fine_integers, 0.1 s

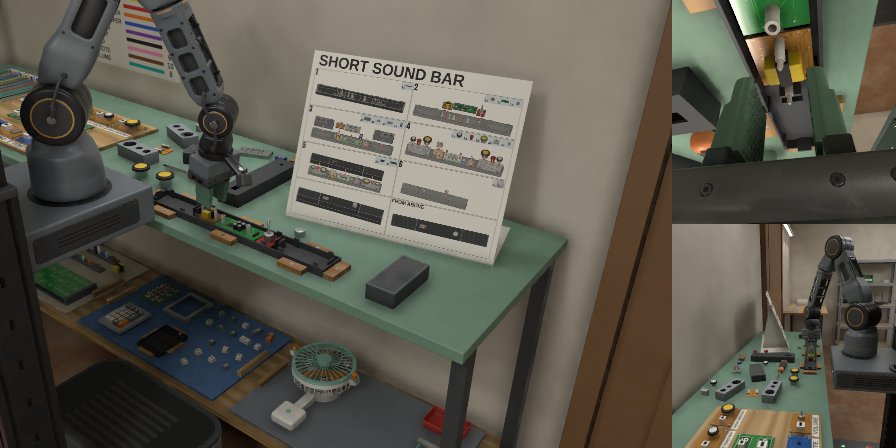R 277 -169 63, 0 17 -99, -100 -2 0, 32. Base. Camera -631 -1153 695, 72 52 -46, 60 -80 4
27687,-16935,6276,-21544,21102,1876,3160,0,0,0

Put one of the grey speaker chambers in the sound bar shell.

27844,-16683,6311,-21569,21124,1837,3160,0,0,0
